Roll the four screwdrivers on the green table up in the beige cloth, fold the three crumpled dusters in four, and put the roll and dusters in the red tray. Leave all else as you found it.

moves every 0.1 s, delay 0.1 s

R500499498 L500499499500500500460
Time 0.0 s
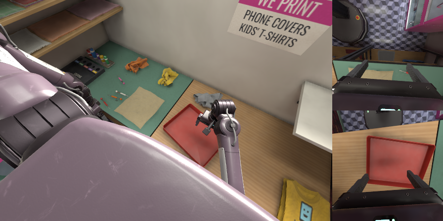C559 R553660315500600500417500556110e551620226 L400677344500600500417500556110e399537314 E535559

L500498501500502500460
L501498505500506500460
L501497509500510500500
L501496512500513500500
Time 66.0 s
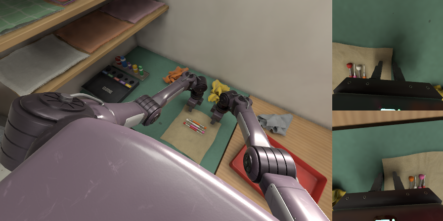C559 R571683340495600493444491418028e566592263 L540683361495600493555508583028e482604311 E535559

R499500496500500500497 L499499499500501500497
hold
R499500496500500501497 L500499499500500500497
hold
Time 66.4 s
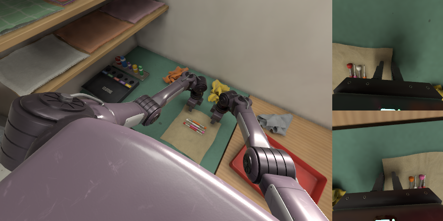C559 R571683340496600493444492418022e566592262 L540683361496600493556508582022e481604311 E535559

R499500496499500500497 L500499498500500500497
hold
R499500496500500500497 L499499498500500500497
hold
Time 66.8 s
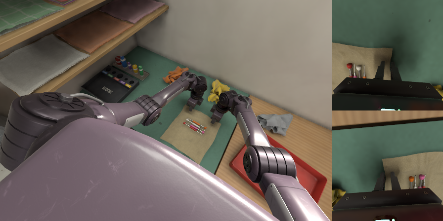C559 R571683340496600493444491418016e566592263 L540683361496600493556508582016e481604311 E535559

R499499496500500500497 L499499499500500500497
hold
R499499496500500501497 L500499499500500500497
hold
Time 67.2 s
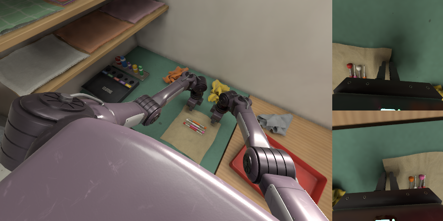C559 R571683339496600493444492418011e566592262 L540683361496600493556508582010e481604311 E535559

R500499497500500500497 L500499498500500500497
hold
L499499498
hold
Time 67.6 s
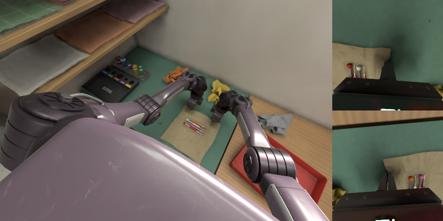C559 R571683340495600493444492417003e566592263 L540683361496600493556508582000e482604311 E535559

hold
R500501496500500500508
hold
hold
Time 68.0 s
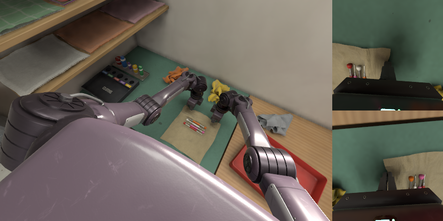C559 R571683340495600493444491417003e566592263 L540683361496600493556508582000e482604311 E535559

L501499498
hold
hold
hold
hold
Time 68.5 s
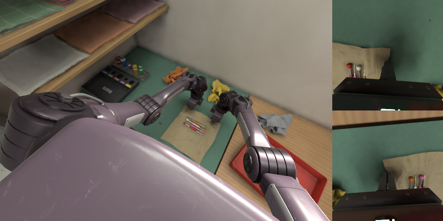C559 R571683340495600493444492417002e566592263 L540683361495600493556508582000e482604311 E535559

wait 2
L499497498501500500534
L499495498502500499500
L500494498502500498500
L500493498503500498500
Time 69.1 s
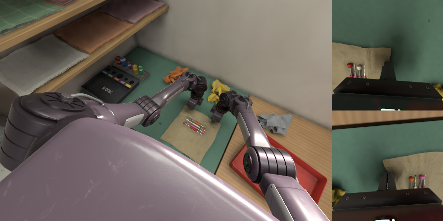C559 R571683339495600493444491417002e566592262 L540682360496600494556507582002e481605310 E535559

L499494498
L499496499
L500498499
hold
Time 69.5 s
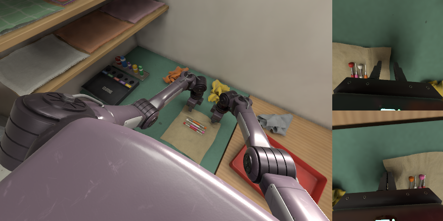C559 R571683340495600493444492417002e566592263 L540681360498600497556504583034e479606309 E535559

hold
L500502498
L499505498
L498506498501500500500
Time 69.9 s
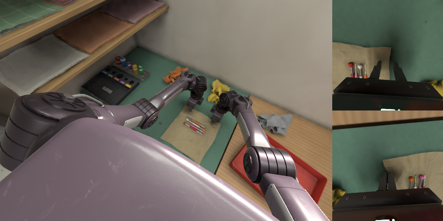C559 R571683340495600493444492417002e566592262 L540681360498600497556504583034e479606309 E535559

L499506498
hold
hold
hold
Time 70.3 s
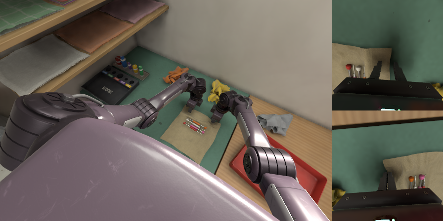C559 R571683340495600493444492417002e566592263 L540683360498600498556503583034e478606309 E535559

L500500498500500500497
hold
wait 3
L499500498500500500497
hold
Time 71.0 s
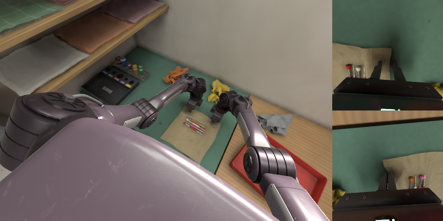C559 R571683340495600493444492417002e566592263 L540683360498600498556503583031e478607309 E535559

L500500498500500500497
hold
L500500499500500500497
hold
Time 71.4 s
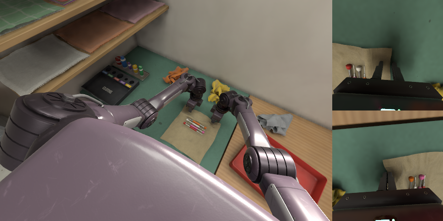C559 R571683340495600493444492417002e566592263 L540683360498600498556503583025e478607309 E535559

L500500499500500500497
hold
L500500499500500500497
hold
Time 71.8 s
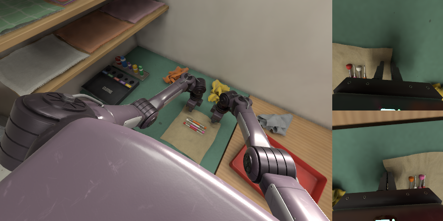C559 R571683340495600493444492417002e566592263 L540683360498600497556503583020e479606309 E535559

L500500499501500500497
hold
L500500499500500500497
hold
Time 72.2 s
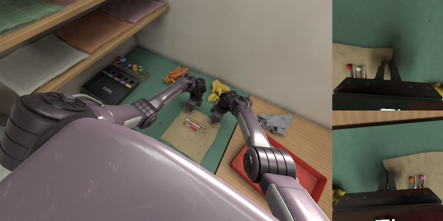C559 R571683340495600493444492417002e566592263 L540683360498600498556503583015e479606309 E535559

L500500499501500500497
hold
L500501499500500500497
hold
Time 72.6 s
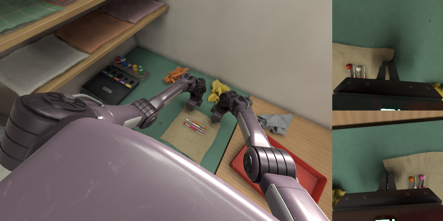C559 R571683340495600493444492417002e566592263 L540683360498600498556503583009e479607309 E535559

L500501499500500499497
hold
hold
hold
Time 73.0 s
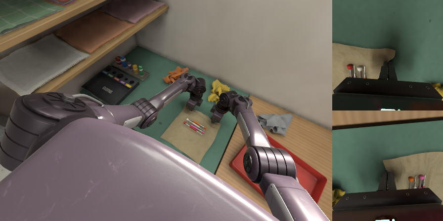C559 R571683340495600493444492417002e566592263 L540683360498600497556503583002e479606309 E535559

hold
R500495498502501499505 L500496498502500499505
R500489498504500497500 L500491498503500498500
R500484497506500495500 L498484496504500498500
R500480497508500494500 L497480494505500497500
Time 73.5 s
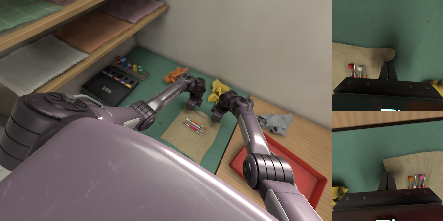C560 R571680339498600497444497417002e566596258 L540681360500600500556500583002e477608307 E535559

R498480495509500494500 L496481493507500495500
R496481493509500494500 L495483492508500494500
R494484491509500494500 L494486491509500494500
R493486489509500494500 L494488491509500494500
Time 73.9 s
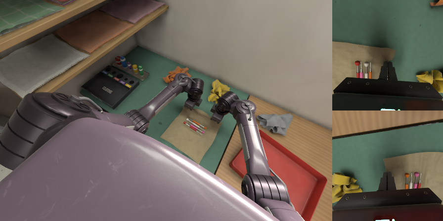C559 R570672338508599511444514418001e567607247 L538673357508599512556486582002e470614301 E535559

R492489487509500493500 L493490490509500494500
R492491487509500493500 L493492489509500493500
R491493486509500494500 L492494487509500493500
R490494485509500494500 L491495486509500494500
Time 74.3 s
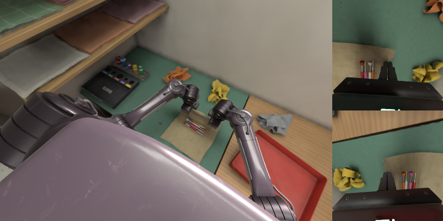C559 R566668332518595525446531421001e571613234 L535669353517595526553469579002e455617297 E535559

R490496485509500494500 L491496486509500494500
R490497485509499494500 L492497486509500494500
R490499485509499494500 L492499486509500494500
R490501485508500495500 L491501486509501494500
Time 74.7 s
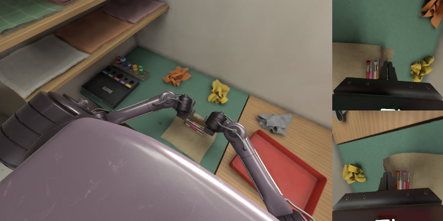C559 R562666326526589538450546427001e582613225 L531668347525589539550454574002e436612299 E535559

R490504486508500495500 L491504487508501494500
R490507486508500494500 L492506487508500494500
R491509486508500494500 L493507488508499494500
R491510486508500495500 L493508490508499494500
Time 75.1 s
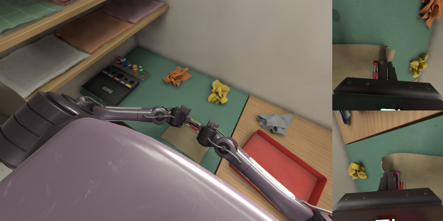C559 R558668320534580549455559434001e595605225 L528670341533581549546441566002e423602307 E535559

R492512487507500496500 L493509491508500494500
R493514488506499496500 L494510492507500495500
R494515490506499495500 L496511494507500496500
R495515491505500496500 L498510495506500496500
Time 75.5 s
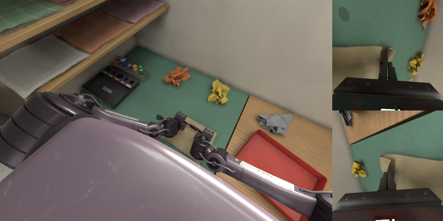C559 R555674315539572558459569441001e600596235 L525675338539572557541431559002e422599310 E535559

R496512493504500497500 L498507496504499497500
R498507495 L499504497503499498500
R499503497501500499500 L500502498502500499500
hold
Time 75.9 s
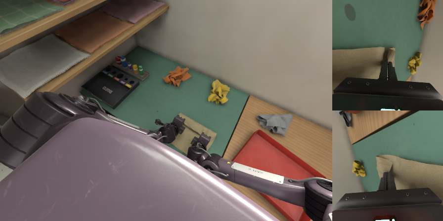C559 R553678313542567561462574444001e597593242 L524678337542567562538426555002e424602308 E535559

hold
L500499499
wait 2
R500500500
R500500501
hold
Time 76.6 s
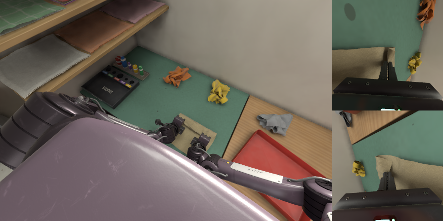C559 R553679313542567561462574445001e596593243 L524678337542567562538425555002e424602308 E535559

hold
hold
hold
hold
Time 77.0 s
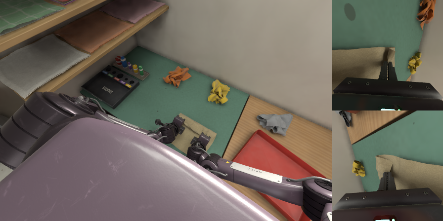C559 R553679313542567561462574444001e596593243 L524678337542567562538425555002e424602308 E535559

hold
hold
R501500499500500500513 L500499499500500500512
hold
R500499499
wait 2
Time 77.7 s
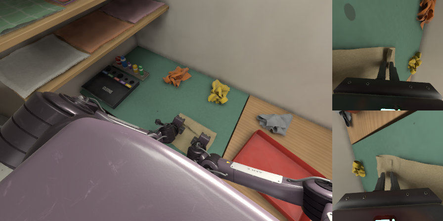C559 R553679314542567561462574444014e596593243 L524678337542567562538426555014e424602308 E535559

hold
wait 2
Le499503495
Le497507486
L500500498e495510480
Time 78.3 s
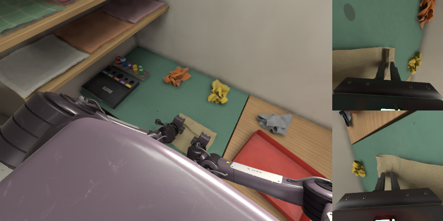C559 R553679313542567561462574444014e596593243 L524678337542567562538425555014e424602307 E535559

Le495511477
Le496511476
Le497511475
L501499499e498511474
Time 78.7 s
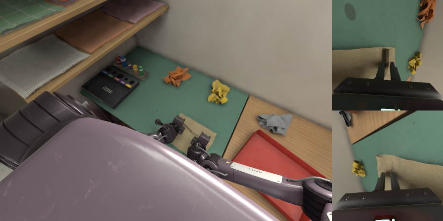C559 R553679314542567561462574444014e596593243 L524678337542567562538426555014e421607298 E535559

Le499510473
R499497496 L498497496e498505480
R496494493 L495493493e495500491
R494489491499500501500 L494489491499500501500e493496498
